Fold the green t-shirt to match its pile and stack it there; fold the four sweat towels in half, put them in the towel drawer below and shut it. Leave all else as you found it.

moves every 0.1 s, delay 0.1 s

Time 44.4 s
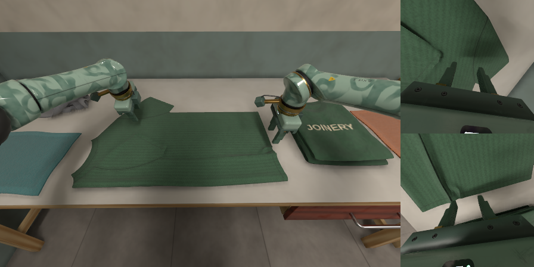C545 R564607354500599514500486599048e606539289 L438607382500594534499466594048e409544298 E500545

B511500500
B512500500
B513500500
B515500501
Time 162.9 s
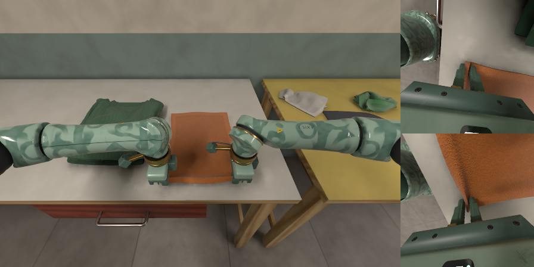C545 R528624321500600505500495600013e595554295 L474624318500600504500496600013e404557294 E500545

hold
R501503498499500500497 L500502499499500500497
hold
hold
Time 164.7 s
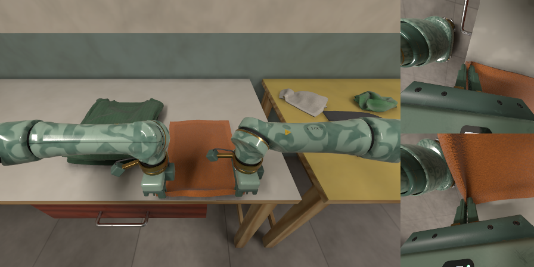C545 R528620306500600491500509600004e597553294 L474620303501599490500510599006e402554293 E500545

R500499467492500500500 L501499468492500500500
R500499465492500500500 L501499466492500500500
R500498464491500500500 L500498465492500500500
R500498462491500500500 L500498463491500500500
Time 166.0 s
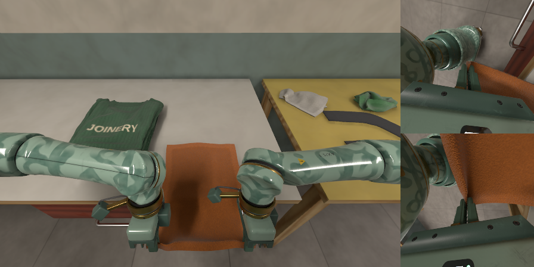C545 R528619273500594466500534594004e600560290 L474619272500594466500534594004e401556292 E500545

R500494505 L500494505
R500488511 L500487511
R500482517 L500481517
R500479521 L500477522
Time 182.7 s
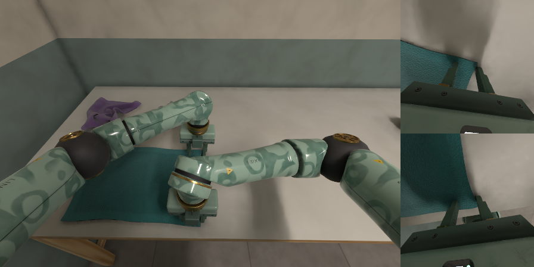C545 R495624290497600500600504499042e568567299 L499624345497600500600503498042e443566300 E500545

R500503500
hold
R500502500500500500497 L500502500500500500497
hold
R500503500500500500497
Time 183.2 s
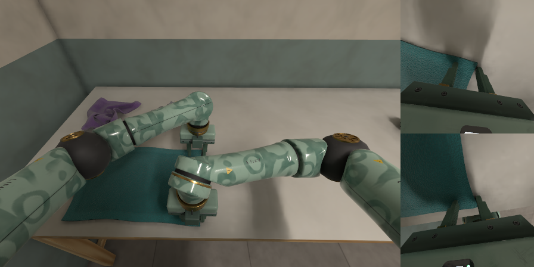C545 R495624291497600500600503499039e568567299 L499624345496600500600504498042e443566300 E500545

L501502499500500500497
R500502499499500500497
L501502499499500499497
R500503500500500500497
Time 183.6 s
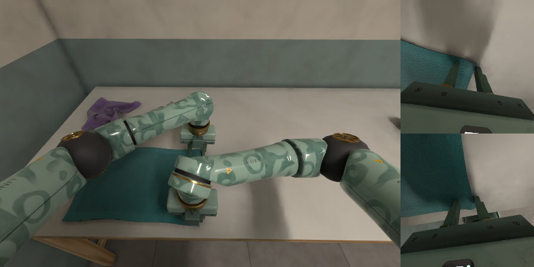C545 R495624290496600500600504499034e568567299 L499624345496600501600505498036e444566300 E500545

L501502499500500499497
R501502500500500500497
L501502500500500499497
R500503500500500500497
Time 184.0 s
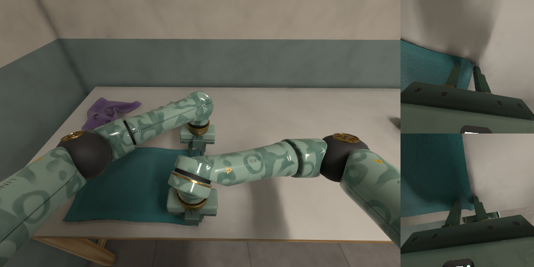C545 R495624291496600500600504499029e568567299 L499624345496600500600504498031e443566300 E500545

L501502499500500499497
R501502499500500500497
L500502500499500500497
R501503500500500500497
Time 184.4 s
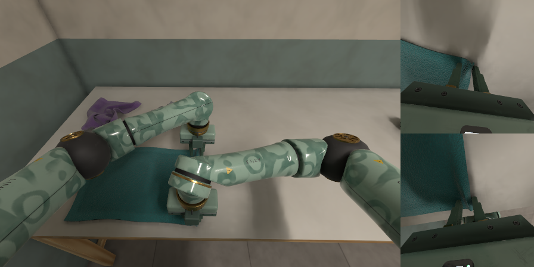C545 R495624291496600500600504499024e568567299 L499624345496600501600504498026e443566300 E500545

L501502499500500499497
R500503500500500499497
L501502500500500499497
R500502499500500500497
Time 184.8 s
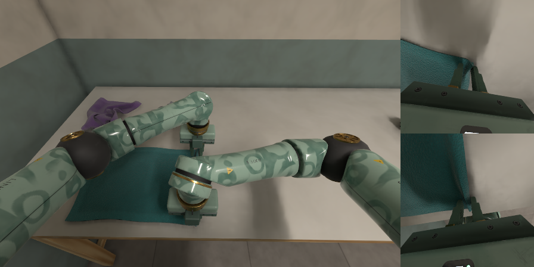C545 R495624291496600500600504499018e568567299 L499624345496600500600504498020e443566300 E500545

L501502499500500500497
R501503499499500500497
L501502499500500499497
R501502500500500500497
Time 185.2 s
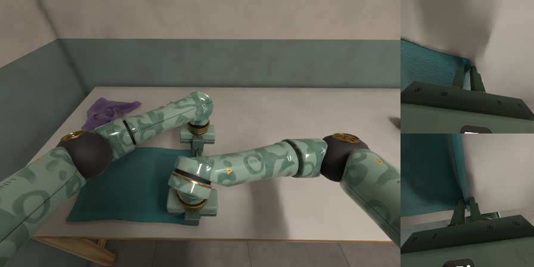C545 R495624290496600501600504499013e568567299 L499624345496600500600504498015e443566300 E500545

L501502500500500500497
R501503500500500499497
L501503499500500499497
hold
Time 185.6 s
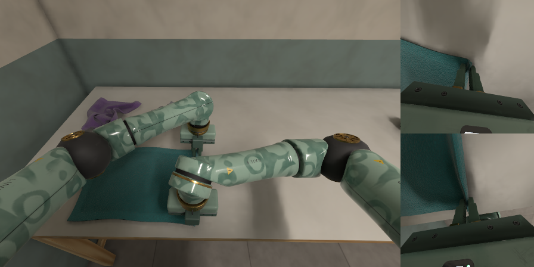C545 R495624291496600501600504499008e568567299 L499624345496600501600504499010e444566300 E500545

L500502499499500500500
L500503499499500500500
hold
hold
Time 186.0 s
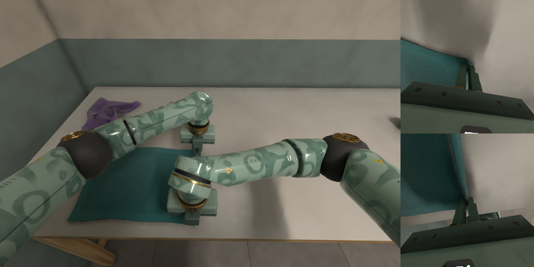C545 R495624291496600500600504499008e568567299 L499624345496600500600504498007e443566300 E500545

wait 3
R499494500499502499500 L499494499500501499500
R498485500499503498500 L497485499500503498500
R497480499500504497495 L496480500500504497500
R497480499 L497480499499503497500
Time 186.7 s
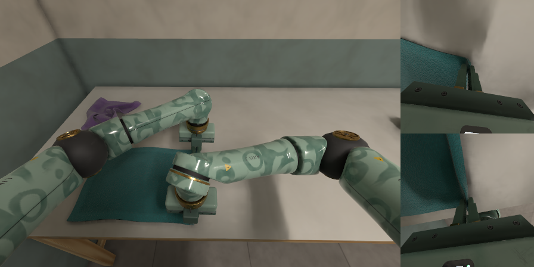C545 R494621290498600500600502497007e567565300 L498621345498600501600502496006e441565300 E500545

R499488499500502499500 L498488499
R500496500500501499500 L500496500500501500500
hold
R500500499
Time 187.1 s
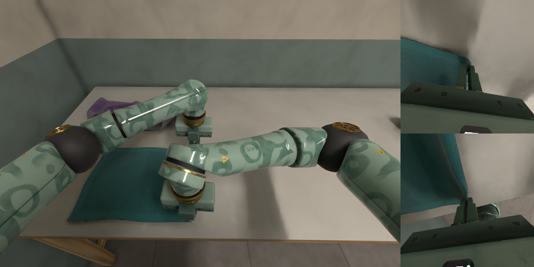C545 R494616290500600500600500493004e565561301 L497616345500600500600500493006e439563300 E500545

hold
hold
hold
R500498500 L500497499
R500492499e500487499 L500491499e501493498
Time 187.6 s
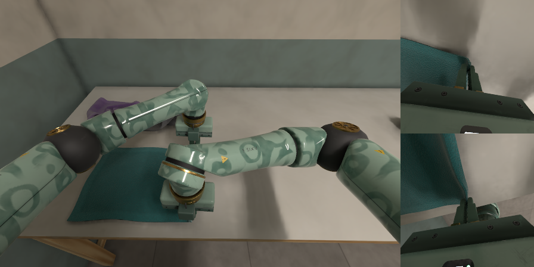C545 R494616290500600500600500494004e565561301 L497616345500600500600500493006e439563300 E500545

R500484499e500475497 L500483500e504485495
R500477499e500469496 L500476499e505480493
R500473499e500467496 L500473498501500500500e504478493
R500475499e500469495 L500475499e505478493
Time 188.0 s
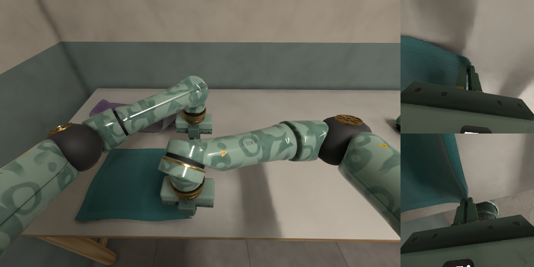C545 R493615293500600500600500494004e565558303 L497614347500600500600500493006e440562301 E500545

R500479500e500473494 L500479500e506479493
R500480500e500474494 L500480500e506480493
R500479500e500474495 L500479500e506481493
R500480499e500476495 L500481500e506482493
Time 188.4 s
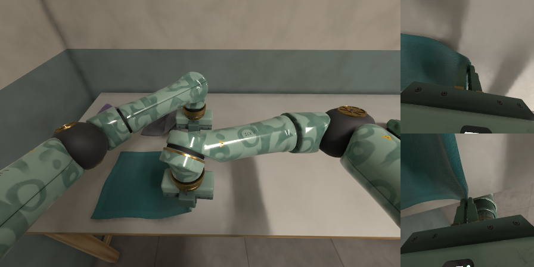C545 R493614297500600500600500494004e565554304 L497614351500600501600500493006e442562302 E500545

R500481499e500477495 L500482499e507482493
R500481500e500475495 L500482499e507482493
R500484499e500476495 L500485500500500500500e508483493
R500491499e500483496 L500491500e508490494
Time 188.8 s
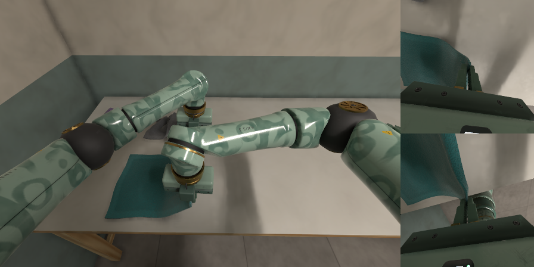C545 R493614299500600500600500494004e565551305 L497614354500600501600500493006e445562302 E500545

Re500493498 L500498499e505499497
L499500500500500500500
hold
L500498500
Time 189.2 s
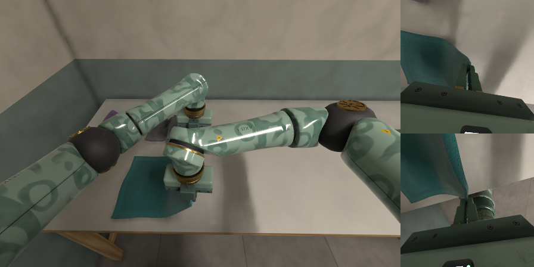C545 R493617301500600500600500494004e565553306 L497617356500600500600500493006e448565302 E500545

hold
R499496500 L500496500
R494488501 L497488500
R489478501 L494477500
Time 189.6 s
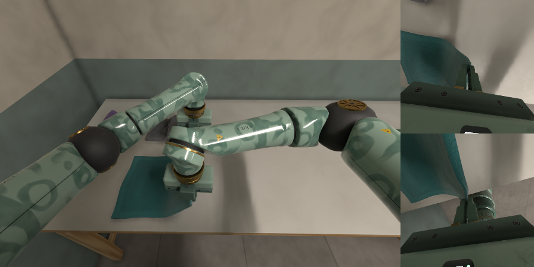C545 R493616301500600500600500494004e565552306 L497616356500600500600500493006e447565302 E500545

R485468502 L491466501
R484461502 L490460501
R487458502 L489458501
R489458501500501500500 L489458501499500500500
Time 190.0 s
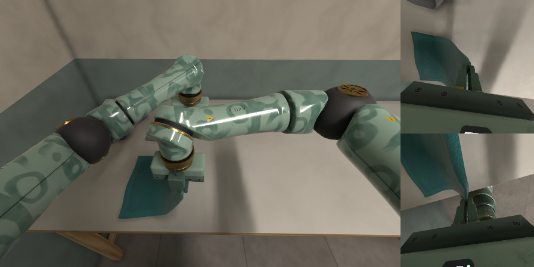C545 R488603302500600500600500494004e560544307 L494603356500600501600500493006e443559304 E500545

R492459501 L488458501
R495459501500499499500 L488458501500499500500
R500456500500496499500 L488456502500496499500
R503454500500493498500 L487454502500492498500
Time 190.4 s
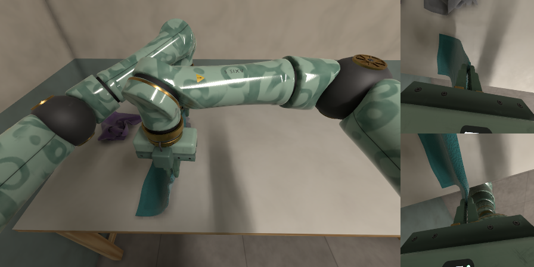C545 R484587303500600500600500493004e556532306 L489587357500600500600500493006e439548306 E500545

R506454502500491497500 L488453501500490497500
R508458502500489497500 L488457501500490497500
R510468503500488497500 L489468501500489497500
R512479505501487496500 L490479501500487496500
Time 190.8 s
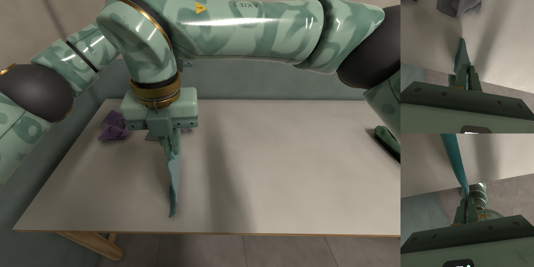C545 R486566304504600500600496507004e556517303 L483565358504600501600496507006e435535306 E500545

R515487506502486495500 L490486501501485496500
R517490508502485495500 L490490501502484496500
R520492509502484495500 L491492500503484495500
R522493510502484495500 L492493499502485495500
